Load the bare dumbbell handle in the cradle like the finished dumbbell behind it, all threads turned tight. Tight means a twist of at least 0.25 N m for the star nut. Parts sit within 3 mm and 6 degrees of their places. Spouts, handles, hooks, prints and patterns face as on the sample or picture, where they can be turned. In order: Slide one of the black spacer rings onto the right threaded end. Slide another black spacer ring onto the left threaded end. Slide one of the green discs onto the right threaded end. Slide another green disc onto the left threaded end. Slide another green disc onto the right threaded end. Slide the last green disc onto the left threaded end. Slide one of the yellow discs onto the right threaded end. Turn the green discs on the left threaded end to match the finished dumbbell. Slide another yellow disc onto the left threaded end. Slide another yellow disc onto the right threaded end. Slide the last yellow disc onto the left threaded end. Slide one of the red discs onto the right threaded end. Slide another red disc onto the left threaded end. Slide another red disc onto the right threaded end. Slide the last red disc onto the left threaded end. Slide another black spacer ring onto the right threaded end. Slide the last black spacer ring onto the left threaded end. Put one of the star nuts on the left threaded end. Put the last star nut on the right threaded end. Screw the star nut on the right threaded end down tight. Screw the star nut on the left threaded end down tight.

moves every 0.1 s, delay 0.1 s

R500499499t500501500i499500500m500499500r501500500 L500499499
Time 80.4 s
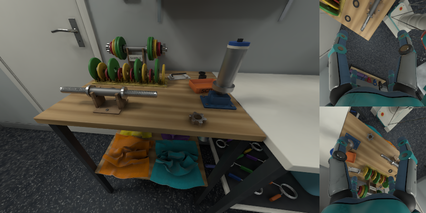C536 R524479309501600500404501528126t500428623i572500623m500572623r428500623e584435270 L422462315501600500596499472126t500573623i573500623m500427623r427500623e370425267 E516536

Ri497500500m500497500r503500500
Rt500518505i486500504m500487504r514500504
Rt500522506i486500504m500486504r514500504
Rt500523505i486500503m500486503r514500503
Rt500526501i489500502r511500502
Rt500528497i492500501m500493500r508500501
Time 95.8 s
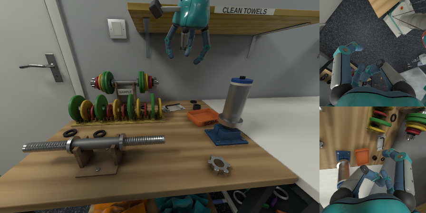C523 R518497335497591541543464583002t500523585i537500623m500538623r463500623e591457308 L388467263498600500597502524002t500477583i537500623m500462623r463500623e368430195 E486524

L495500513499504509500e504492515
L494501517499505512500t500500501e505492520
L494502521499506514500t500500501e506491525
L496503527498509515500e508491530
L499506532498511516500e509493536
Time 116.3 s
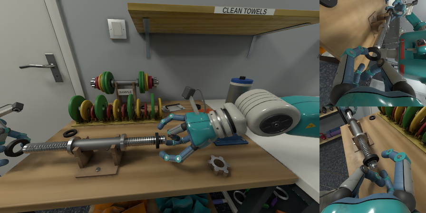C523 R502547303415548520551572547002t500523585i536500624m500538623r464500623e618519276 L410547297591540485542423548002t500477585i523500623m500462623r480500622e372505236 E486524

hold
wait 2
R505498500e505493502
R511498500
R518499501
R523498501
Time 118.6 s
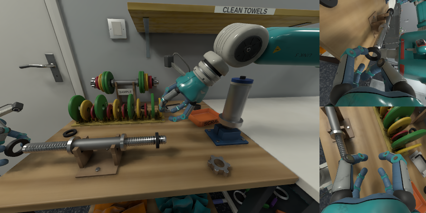C523 R504532325450582527573524564040t500475623i527500624m500528623r472500623e599487305 L410547297591540485542423548002t500477585i523500623m500462623r480500622e372505236 E486524

R478483538511495470500t500498501
R479485537511495471500
R483492534510496477500t500499500
R487500531507498484500
R494506524504499492500
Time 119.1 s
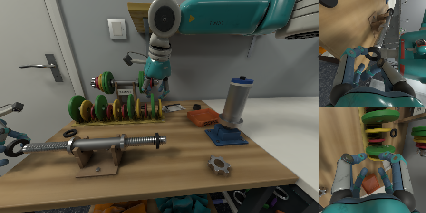C523 R494527346492591541567474570042t500473623i527500623m500528623r472500623e568475313 L410547297591540485542423548002t500477585i523500623m500462623r480500622e373505236 E486524

R498508515
R500505507500500500500
hold
hold
hold
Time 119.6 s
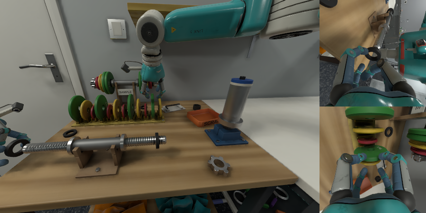C523 R493529352497590543565469570042t500473623i527500623m500528623r472500623e565476313 L410547297591540485542423548002t500477585i523500623m500462623r480500622e373505236 E486524

hold
R500499499
hold
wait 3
R500501500501500500500 L502499499500498497500
R500503501 L503499499500496495500
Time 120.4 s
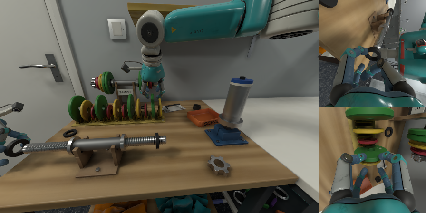C523 R493530352496590543565469569042t500473623i527500623m500528623r472500623e565476313 L410547297591539485541423548002t500477585i523500623m500462623r480500622e373506236 E486524

R500503501 L504499498501496495500
R500503501 L504499498501496495500
R500504501 L503499499500497495500
R500504502 L503499499500497496500
R500504502 L503499499
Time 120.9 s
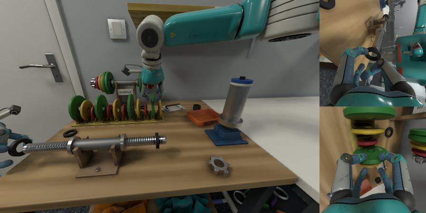C523 R493532354497590544565469569042t500473623i527500623m500528623r472500623e565477312 L412547297595530492530419550002t500477585i523500623m500462623r480500622e372509233 E486524

R500504501 L503499499500499499500
R500503501 L503499499500499498500
R500503502 L505499499
R500503502 L506498500
R500502501 L506498500
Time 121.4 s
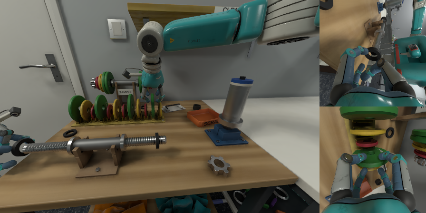C523 R493535355496590544565469569042t500473623i527500623m500528623r472500623e564479312 L414547297596528494527418551002t500477585i523500623m500462623r480500622e373510232 E486524

L506499500
L505499499
L506499499
L507498500
L506498500
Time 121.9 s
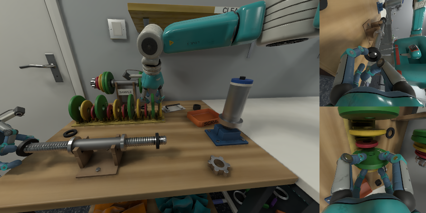C523 R493536355497590544565469569042t500473623i527500623m500528623r472500623e564479312 L417547297596528494527418551002t500477585i522500623m500462623r479500623e373511232 E486524

L506499500
L507499500
L507498500
L506498499
hold
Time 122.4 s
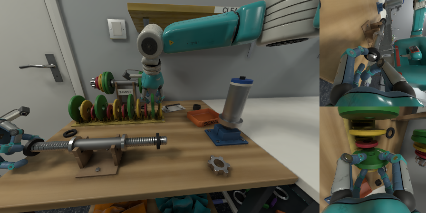C523 R493536355496590544565469569042t500473623i527500623m500528623r472500623e564479312 L420547297596528494527418550002t500477585i522500623m500462623r480500622e373511231 E486524

L501499499
hold
hold
Li502500499r499500499
Li507500499r494500499
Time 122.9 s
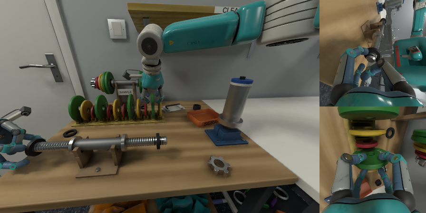C523 R493536355496590544565469569042t500473623i527500623m500528623r472500623e564479312 L420547297596528494527418551002t500477585i522500623m500462623r480500622e373511231 E486524

Li506500499
Li508500500r493500499
Li510500501r491500501
Lr489500501
Lr490500502
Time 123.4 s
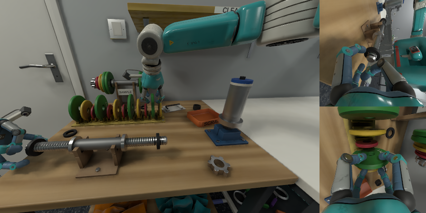C523 R493536355497590544565469569042t500473623i527500623m500528623r472500623e564479312 L420547297596528494527418551002t500477585i532500622m500462623r471500622e373511231 E486524

Lr494500501
hold
hold
Rt500508500i491500500m500491500r508500500 L495498499
Rt500511500i487500500m500488500r512500500 L489498498
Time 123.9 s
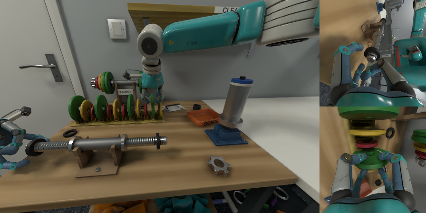C523 R493536355496590544565469569040t500474623i526500624m500527623r473500623e564479312 L420547297596528494527418551002t500477585i536500623m500462623r464500623e373511231 E486524

Rt500511500i487500500m500487500r512500500 L482498498
Rt500504499i495500498m500496498r504500498 L477497498
Rt500509496i485500492m500486493r514500493 L478491498
Rt500514492i477500486m500478487r521500487 L482484498
Rt500514492i477500486m500478487r521500488 L488483498
